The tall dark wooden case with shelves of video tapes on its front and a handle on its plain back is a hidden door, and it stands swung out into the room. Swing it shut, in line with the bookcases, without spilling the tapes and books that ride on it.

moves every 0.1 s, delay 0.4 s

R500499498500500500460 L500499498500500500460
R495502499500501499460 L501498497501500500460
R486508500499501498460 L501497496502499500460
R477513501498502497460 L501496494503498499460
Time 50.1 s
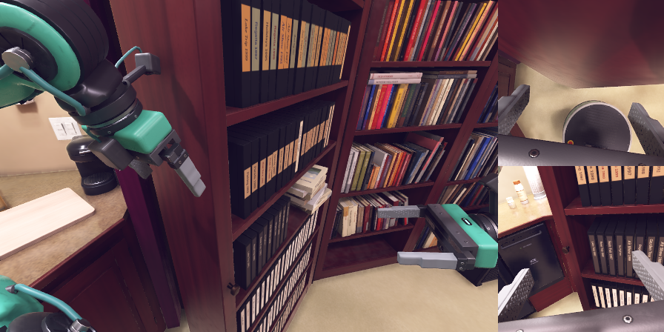C527 R567570325405523523524502597110e624618242 L470540324522590537588498453110e369518301

R471517501497503497460 L501494492504498499460
R467522501497503496466 L502493491504498499460
R463525500497503495500 L503493491505498499471
R461527500497504495500 L504492491505498498500
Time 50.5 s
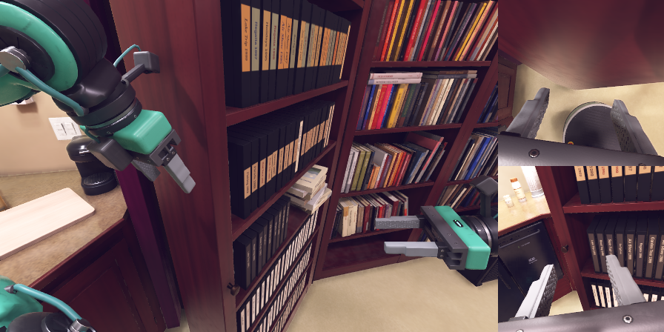C527 R563572326406525524525502597045e623619242 L470540324522589539589499454058e369517300

R459529500497505495500 L504491490505498498500
R458532499497504495500e484514501 L504491490505498498500
R458533498498504495500e482515501 L504491490505498498500
R459535497498504495500e482515500 L505490490505498498500
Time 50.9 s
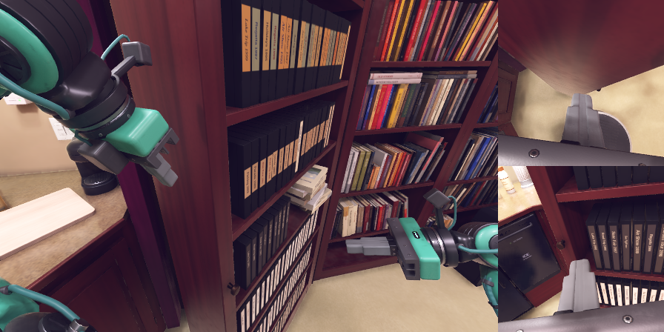C527 R549582327409533527530505595000e620622243 L471537321522586546590500456000e369514296

R460535496498504495500e482515499 L505490490505498498500
R461535495499504495500 L506490490505498498500
R462536494500504495500 L505490489505499498500
R463536493500503496500 L505490489505499498500
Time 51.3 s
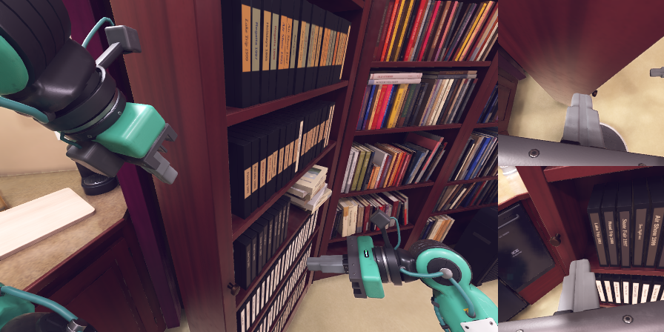C527 R531596327414540531536506593000e614628243 L473534317523582552591500459000e370511291

R466535493500503496500 L505490490505499498500
R469533494501503497500 L505491490504499498500
R472531494501503497500 L504492490504499498500
R476527494501502498500 L503494492
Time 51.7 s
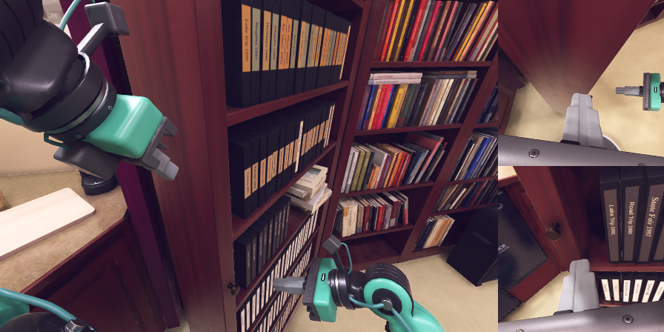C527 R514612325419547535542505591000e606634242 L475530313524577559592501461000e371506286

R480521495501501498500 L503495493502500499500
R488514497 L503496495502500499500
R495505498
hold
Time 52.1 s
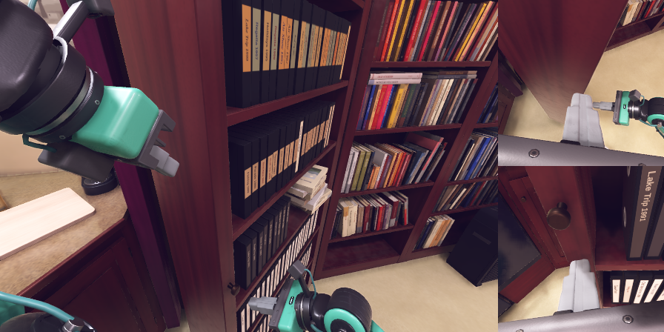C527 R501626323422550538545502589000e598641239 L477527310525573564593501463000e372503281

L500499498
hold
hold
hold
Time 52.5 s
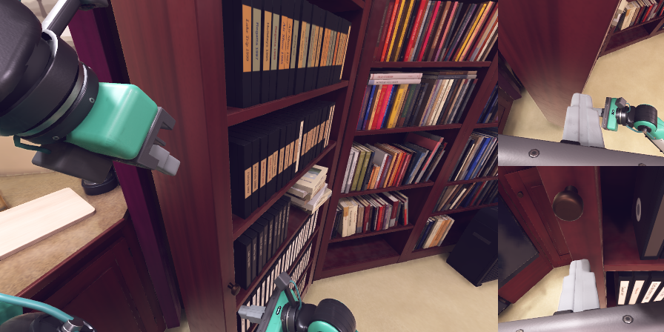C527 R497631322423551539546501589000e594644238 L477526309526571565593500463000e372502279

R501498498 L501498497
R501498497 L501498496
hold
R500499498500501500500 L500499498
hold
R499499500
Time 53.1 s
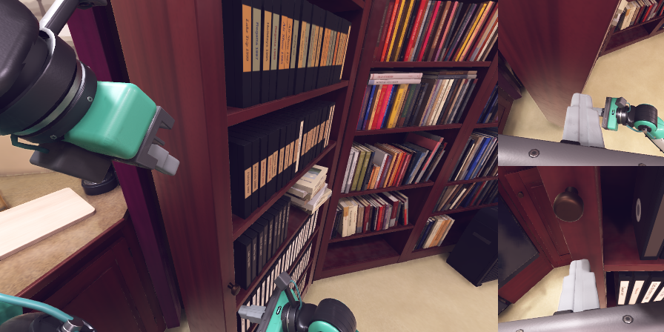C527 R497631322423551539546501589000e594644238 L477525308526571565593500463000e372502278

R497499501502500500500 L502498498501500500500
R495499503503500501500 L503497498502499499500
R491499506504501501500 L505496499502499499500
R488499508505501501500 L506496501503498499500
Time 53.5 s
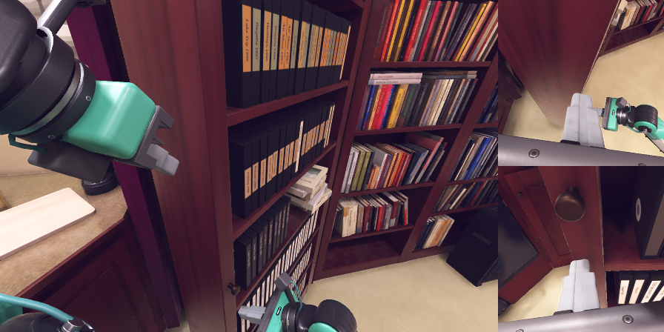C527 R497631322424551540547501588000e594644237 L477525308526571565593500463000e372502278

R487500509507501501500e486505501 L507497506504497499500
R487500509507501501500e485505500 L509497510504497499500
R483499512507500502500e484504503 L510499518504496499500
R478499516508500503500e482502508 L509500526504495499500
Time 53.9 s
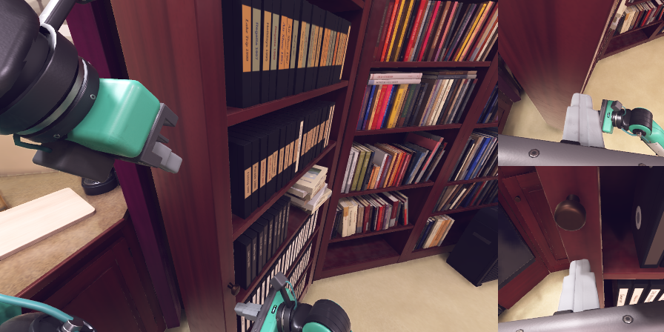C527 R493630324423548543547497588000e592644238 L479524309526570567593500464000e373501277

R470499523509500503500e477501513 L501504538504493500500
R466498527509500502500 L493507546504491500500e511492515
R465498527509499502500 L486509548505490499500e506501529
R469498525509499503500 L483509544504489499500e502506530
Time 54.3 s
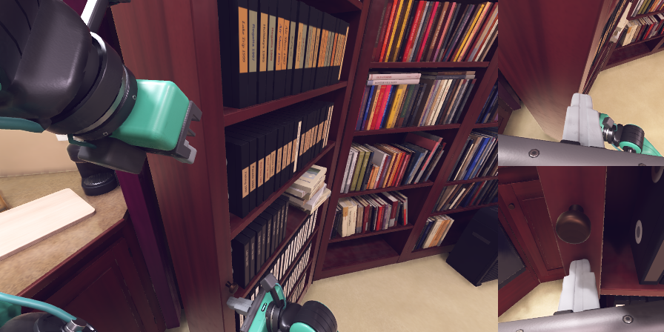C527 R489631328423543547548491587000e586646239 L482524314523566572595501468000e376496276

R477498519508499503500 L480506534503490499500
R483498513508499502500 L478501524503491499500
R486497511507499502500 L479498517504492499500
R487497511506499502500 L481498515503492500500
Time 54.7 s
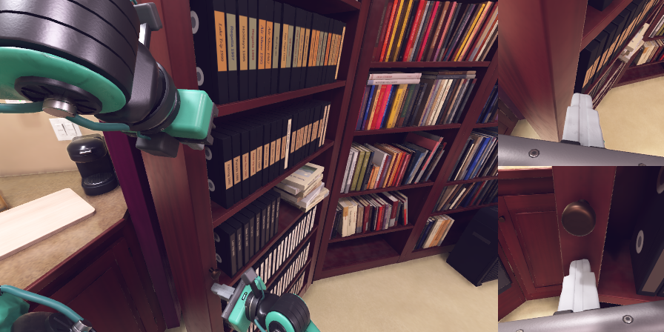C527 R476631339421533552548481586000e577646243 L480527334513561578598502482000e381493283

R492499511505500502500 L484499516502493500500
R495501509504500501500 L484499516501493500500
R497501505 L481499519501493501500
L476499525501493501500
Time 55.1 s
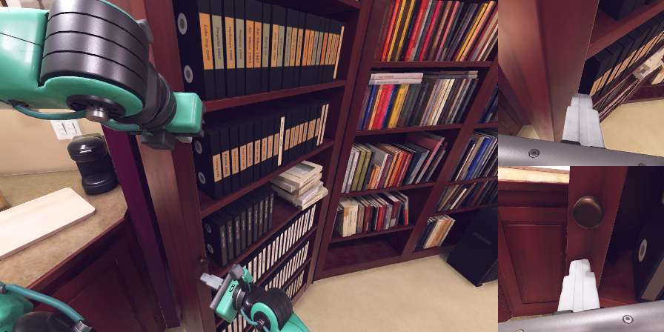C527 R469630344419526553547474584000e573644248 L473528344505558581600501494000e379497288

R498501501500500500500 L472499531501492501500
L469499535501492501500
R498501501 L467499538502491502500
R499500500 L467499539501491502500
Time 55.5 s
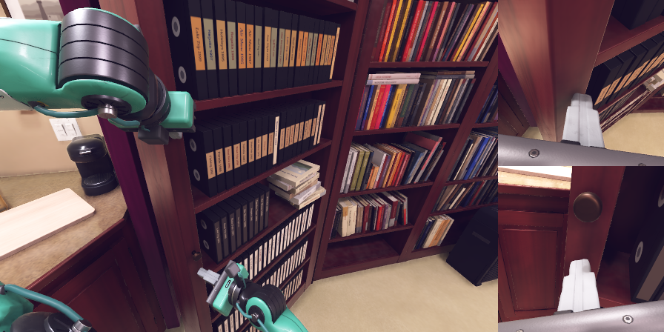C527 R466630349419521554548470583000e569643252 L465528352496557582600502504000e375500290

L467499540501492502500
R500499499 L467499542501492502500
L468499544501492502500
L468499545501493501500
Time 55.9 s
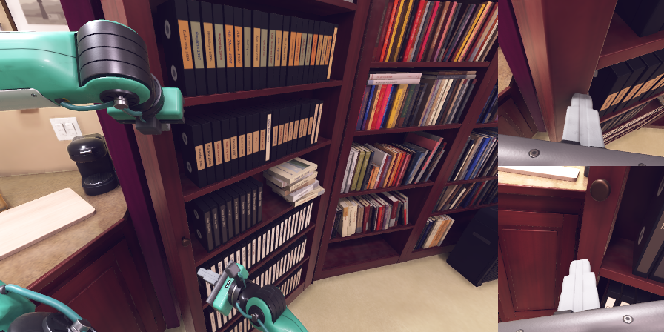C527 R466631349419521554548471583000e570643252 L454528365486556582599503515000e373505293

L468499547501494501500
L468499548501494501500
L469499549502494501500
L469499549503494501500
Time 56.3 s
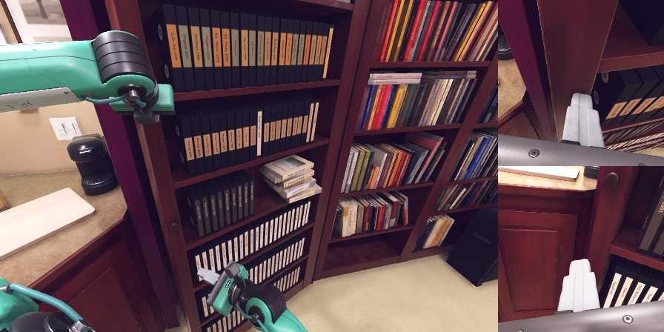C527 R466631349419521554548471583000e570643251 L443528381477555580597505525000e372509297

L471499548503495501500
L472499547502495501500
L475499544503496501500
L478499542503497501500
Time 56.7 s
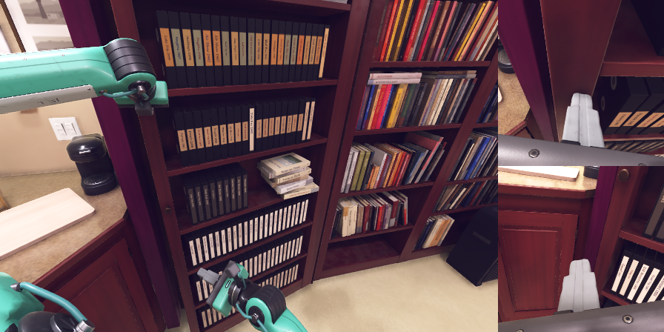C527 R466631349419521554548471583000e570643251 L429528403470553579594505533000e373512302

L482499539503497501500
L485498537503497501500
L487498534503498501500
L488498531503498501500
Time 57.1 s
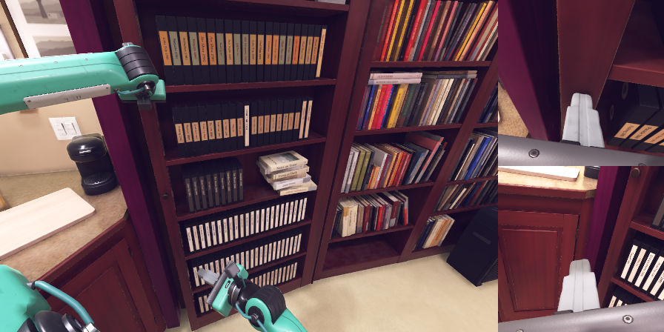C527 R466631348419521554548471583000e570643251 L419528422464550579592505539000e377512309

L490498528503498501500
L492498525503498501500
L493498522503499500500
L494498519503499500500
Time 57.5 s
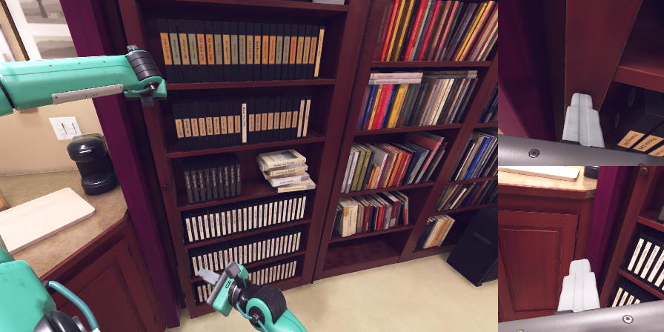C527 R466631348419521554548471583000e570643251 L414528436461547579591506542000e383510316

L495498515502499501500
L496498512502499501500
L498498509
L500499499500500500510
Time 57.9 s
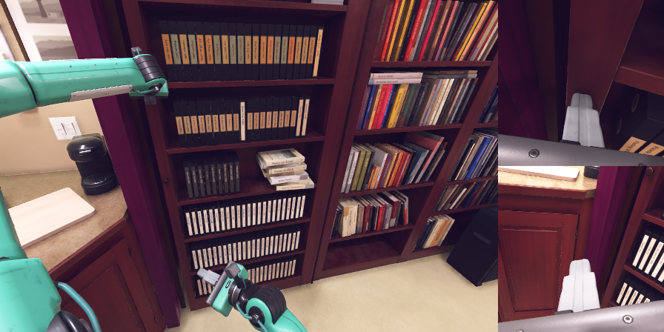C527 R466631348419521554548471583000e570643250 L410528448458544580589505544000e388509321

L501499498500500500505
L504499500
hold
R500499499
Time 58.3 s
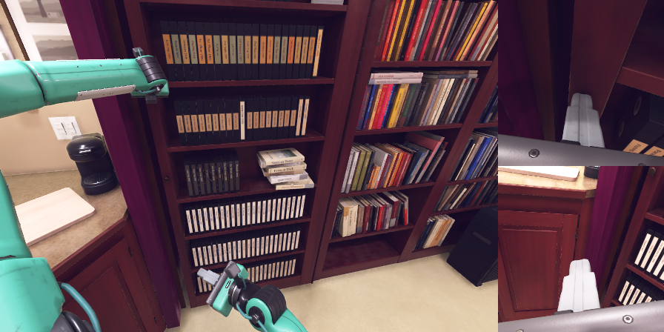C527 R466631348419521554548471583000e571643250 L410528451457542580589505545000e391509323

R499499498500500500540 L500498498
R499499498500500500540 L503498493
R500498499500500500540 L507498486500500500540
R501498499500500500540 L513498475500500500540
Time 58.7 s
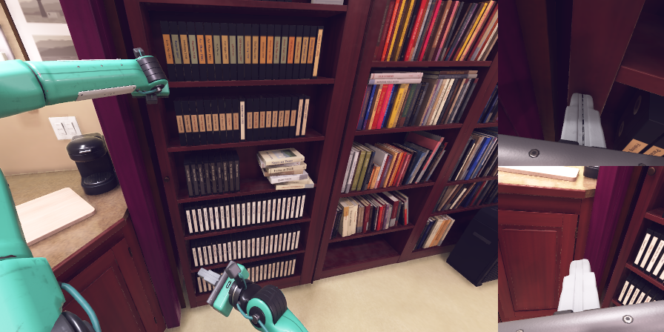C527 R467631348419521554548471583000e571643250 L410528451457542580589505545000e391509324

R501499498500500500540 L518498465500500500540
R500499498501500500540 L522498459500500500540
R500499498501500500530 L523498457500500500540
R500499499500500500500 L521499460500500500539
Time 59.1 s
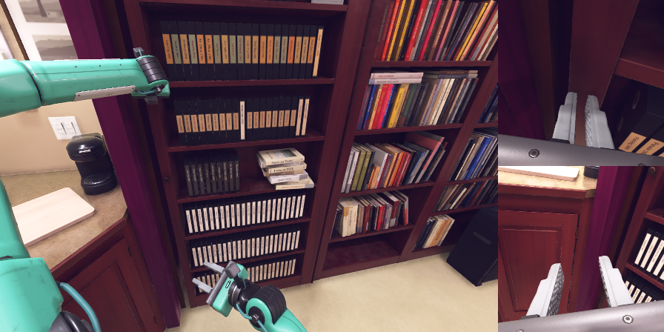C527 R466631348419522554548471583050e571643250 L412528447457543580589505545022e390509322

L518499466
L513499475
L508499483
L504499491
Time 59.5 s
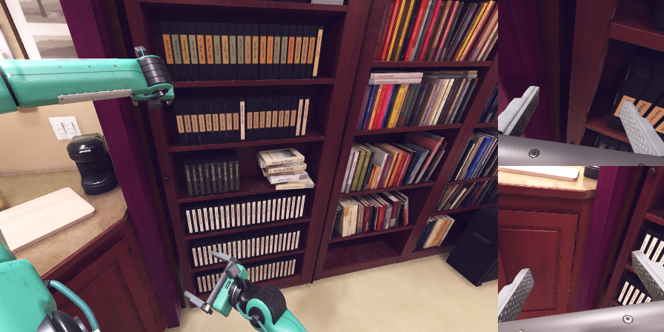C527 R467631348419521554548470583110e571643250 L421527431457542580589505545101e385508316

hold
hold
hold
hold
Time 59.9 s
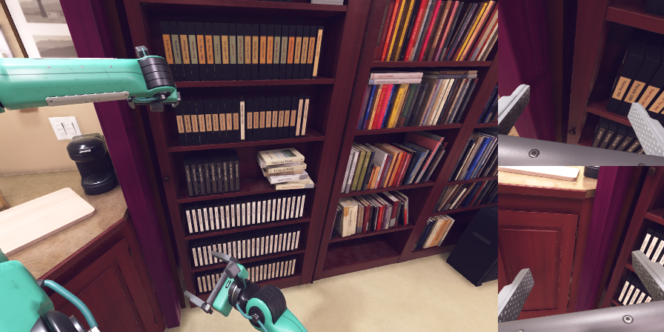C527 R466631348419521554548471583110e571643250 L425528422457542580589505545110e383507312

hold
hold
hold
hold
